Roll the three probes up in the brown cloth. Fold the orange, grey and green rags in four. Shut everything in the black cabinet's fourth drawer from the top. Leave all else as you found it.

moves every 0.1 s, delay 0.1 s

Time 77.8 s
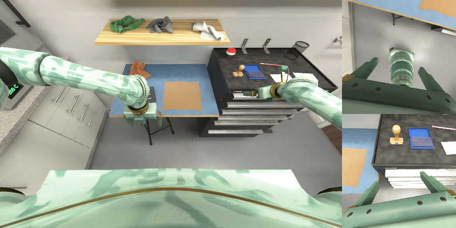C558 R611612354501577564596481520110e631561250 L473612306500600500600500500110e404535302 E500558

R440498461479470493500
R448495458480469492500
R459491459482469492500
R467490460485468491500
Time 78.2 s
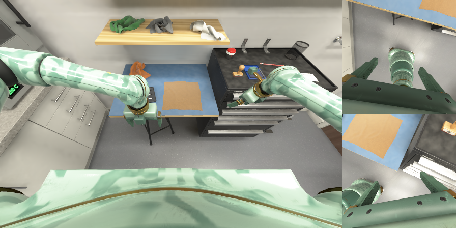C558 R584612339488593535576486563110e629561259 L473612306500600500600500500110e404535302 E500558

R475489463488469491500
R482489467489471491500
R488489472491474492500
R492490476493477493500
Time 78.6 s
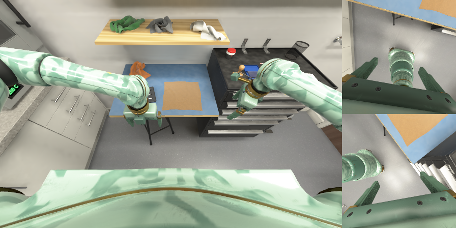C558 R572607324490599512538493592110e626560265 L473612306500600500600500500110e404535302 E500558

R495491481494481493500
R497493486496485494500
R499495490497489496500e497500505
R500497493498492498500e498502502
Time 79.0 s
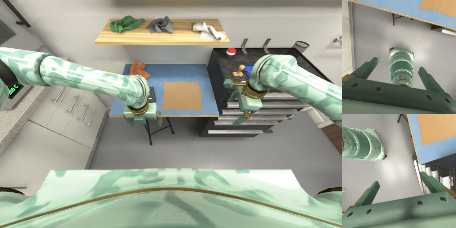C558 R569603315498600502508498600110e625557269 L473612306500600500600500500110e404535302 E500558

R500498496499496499500
hold
hold
hold
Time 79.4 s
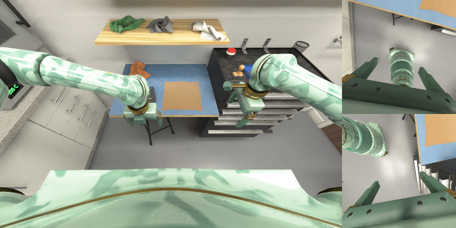C558 R568602313500600500501500600110e625558270 L473612306500600500600500500110e404535302 E500558

hold
B503500500
B507500500
B511499500
B514499500
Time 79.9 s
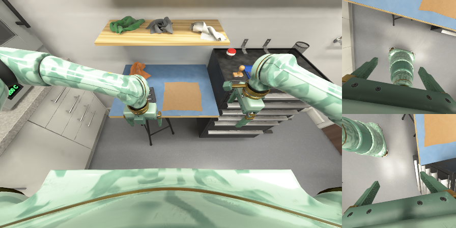C558 R568602314500600500501500600110e625558269 L473612306500600500600500500110e404535302 E500558

B517499500
B520498499
B522498499
B525498500
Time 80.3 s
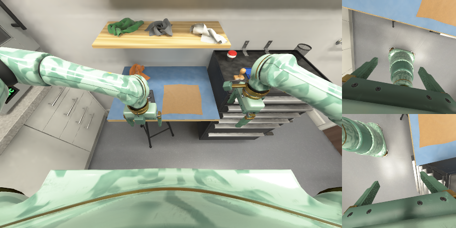C558 R569602314500600500501500600110e625558269 L473612306500600500600500500110e404535301 E500558

B527498500
B528497500
B530497499
B530498499
